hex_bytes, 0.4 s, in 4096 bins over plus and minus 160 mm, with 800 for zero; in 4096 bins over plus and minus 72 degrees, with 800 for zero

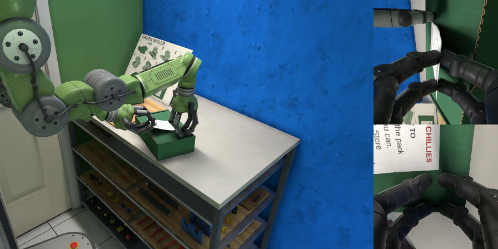R 19 552 932, -2 100 -1, 88 2 48, 6, tips 18 -11 147, 18 10 146, -18 10 146, -18 -11 146. L -102 529 944, 80 41 44, -35 91 -20, 0, tips 18 9 144, 18 -2 143, -18 -3 143, -18 7 144. Base. Camera 1459, 3 49 87, 100 -6 0

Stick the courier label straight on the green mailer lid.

800800800800800800EE380080080080081981880080E7FF8008008007FF7DF806800800800FFF8007F37F280080D7F38008137ED8007F27F3800800800
